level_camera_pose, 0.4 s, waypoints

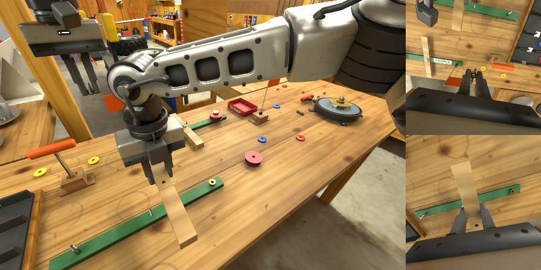R -93 295 243, 0 100 0, 88 0 48, 29. L -244 146 356, 0 100 1, -88 0 -47, 13. Base. Camera 412, 0 61 79, 100 0 0
R477574311500600500588500548029 L439536339500600501412500453013 B500500500

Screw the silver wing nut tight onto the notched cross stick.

R477574311500600500588500547019 L439536339500600500412500453000 B500500537
